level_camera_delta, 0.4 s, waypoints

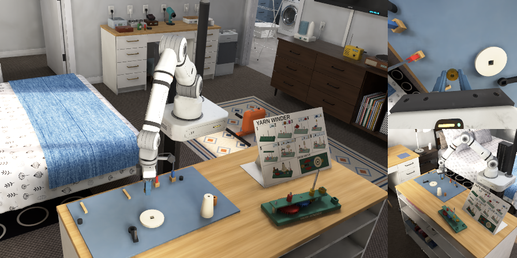R -114 889 1142, 0 100 -1, 20 -1 -98, 28. Base. Camera 1811, 4 47 88, 100 -8 0

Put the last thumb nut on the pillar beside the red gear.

R650438487500499500472 B500500500
